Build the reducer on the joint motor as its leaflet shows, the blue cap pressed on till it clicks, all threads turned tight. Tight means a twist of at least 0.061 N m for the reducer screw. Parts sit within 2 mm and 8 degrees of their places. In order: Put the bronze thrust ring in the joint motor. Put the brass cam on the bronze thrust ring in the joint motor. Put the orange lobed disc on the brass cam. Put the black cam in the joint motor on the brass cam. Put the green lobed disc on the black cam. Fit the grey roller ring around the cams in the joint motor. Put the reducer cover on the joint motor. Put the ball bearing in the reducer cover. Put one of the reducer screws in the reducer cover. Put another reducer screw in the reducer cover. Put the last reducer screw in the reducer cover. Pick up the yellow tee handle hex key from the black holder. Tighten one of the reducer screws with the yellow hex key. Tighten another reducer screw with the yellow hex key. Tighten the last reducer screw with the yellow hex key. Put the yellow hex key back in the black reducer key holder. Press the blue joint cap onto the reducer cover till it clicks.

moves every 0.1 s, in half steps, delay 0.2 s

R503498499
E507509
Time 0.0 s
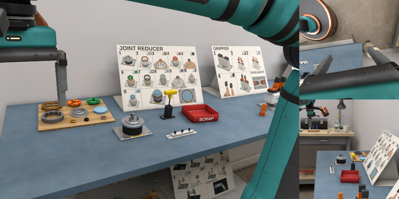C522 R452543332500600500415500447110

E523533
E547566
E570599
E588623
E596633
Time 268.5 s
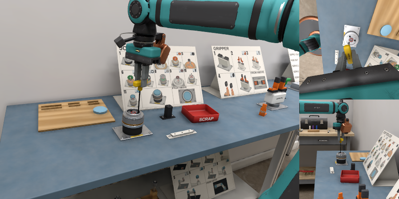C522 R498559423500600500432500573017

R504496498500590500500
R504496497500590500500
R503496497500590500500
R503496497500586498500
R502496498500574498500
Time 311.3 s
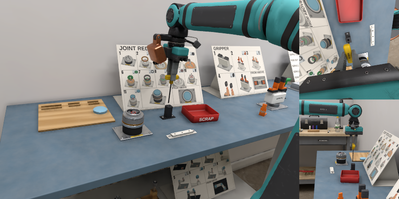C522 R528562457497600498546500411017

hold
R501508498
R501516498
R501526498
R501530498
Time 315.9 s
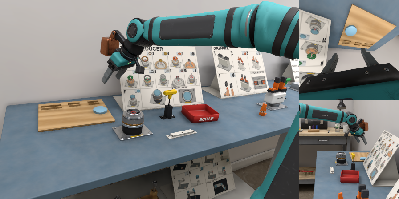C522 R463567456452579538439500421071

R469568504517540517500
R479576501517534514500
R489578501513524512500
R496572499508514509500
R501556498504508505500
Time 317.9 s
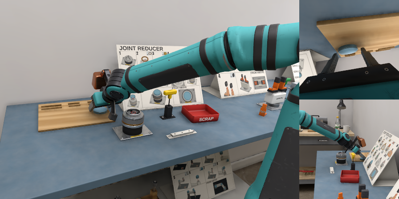C522 R456599458457567561418500443071

hold
R501498498500500500460
R501498498500500500460
R501498498500500500460
R501498498500500500490
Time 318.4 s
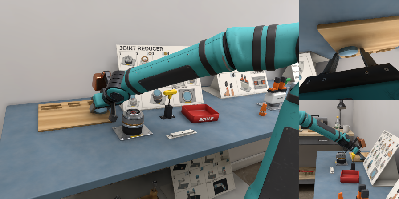C522 R456599458457567561418500442057

R501496498500500500490
R501488498500500500490
R503476500
R503456500
R503436500
R505412496
R511394488
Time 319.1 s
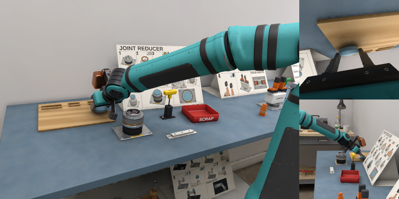C522 R456595458457567561418500442057

R524388470
R539396452
R557418430500498500500
R569444416
R577468405500498500500
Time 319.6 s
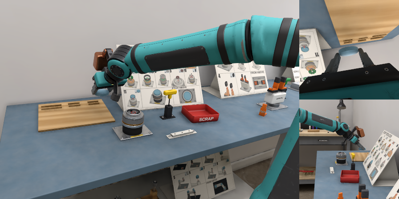C522 R460574452457567561418500442057

R581484403
R586494404
R590498409498498499500
R593504426
R591514445
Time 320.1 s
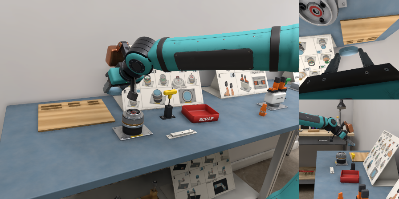C522 R477569433456566561419500442057

R571532468
R546546484
R522548494
R507538498
R503522500
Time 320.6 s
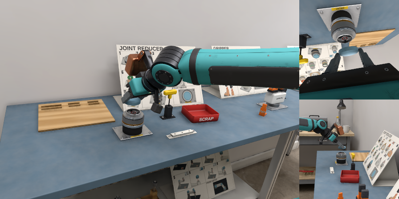C522 R492575424456567560419500441057

R501510498
hold
hold
hold
R498506499
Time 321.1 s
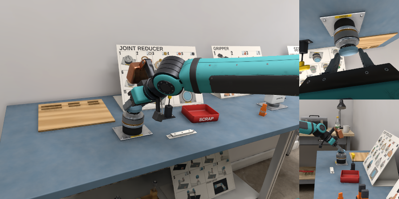C522 R493579424456567560419500441057

R498512499
R498518499
R500518497
R501516498
R501514498
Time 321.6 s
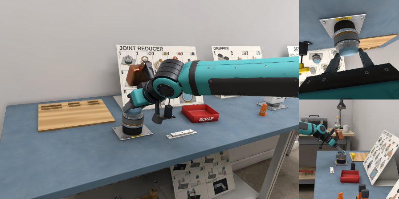C522 R492581424456567560419500441057

R500512500
R500514500
hold
hold
R498506499
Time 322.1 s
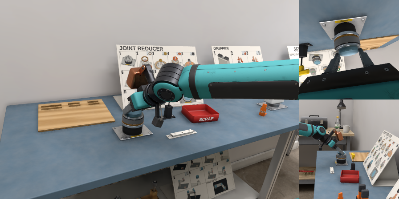C522 R493583424456566561419500441057

R498500499
R498496499
R498492499
R498490499
hold
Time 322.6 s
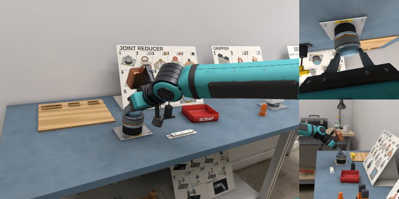C522 R493583424456567560419500441057

hold
R498492499
R498494499502498501513
hold
R501498498502500501500
hold
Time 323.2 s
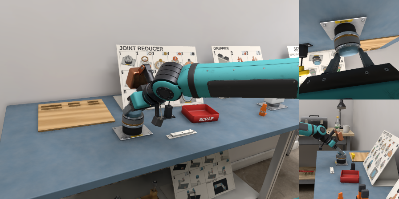C522 R492582424456567559420500441070

R501496498
R501484498
R502468497
R511446485
R519432474
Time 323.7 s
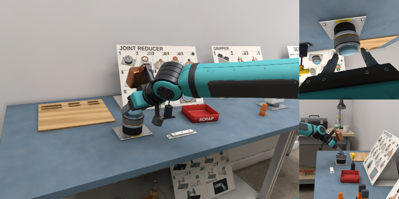C522 R492581424456567560419500441070

R524428463
R528434461
R524450468
R518466476
R509480484
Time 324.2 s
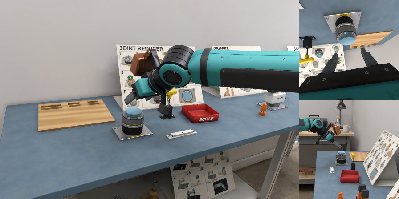C522 R497568418456567560419500441070

R503490492
hold
hold
hold
hold
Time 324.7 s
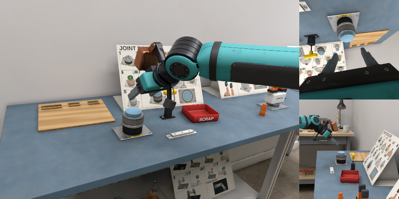C522 R498565416456567560419500441070

hold
R498500499
hold
hold
hold
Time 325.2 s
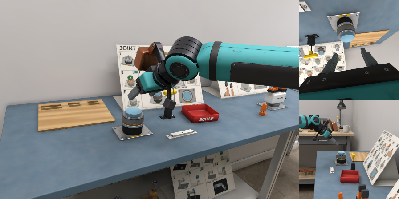C522 R498565416456567560419500441070

hold
hold
hold
hold
hold
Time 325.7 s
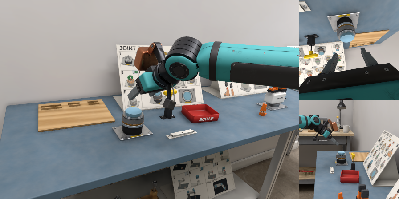C522 R498565416456567560419500441070

done
